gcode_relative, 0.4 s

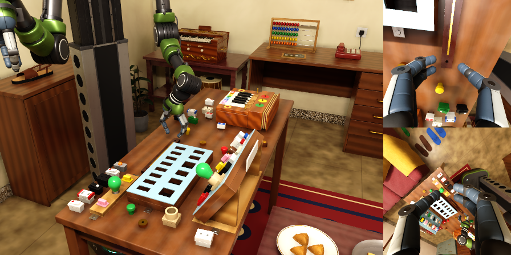R 424 -522 1269, -1 0 -100, -99 17 1, 24, tips 0 -21 145, 12 20 147, -12 20 147. L 387 31 860, 0 0 -100, -91 -42 0, 41, tips 0 30 146, 12 -29 146, -12 -29 146. Base. Camera 1355 -752 1511, -66 60 -45, 67 74 0

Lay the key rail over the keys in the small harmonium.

T1 G91 G1 X-0.2 Y0.3 Z0.2 A0.0 B0.0 C0.0 S24.4
T2 G91 G1 X-0.3 Y-1.1 Z0.1 A0.3 B0.1 C-0.5 S40.8
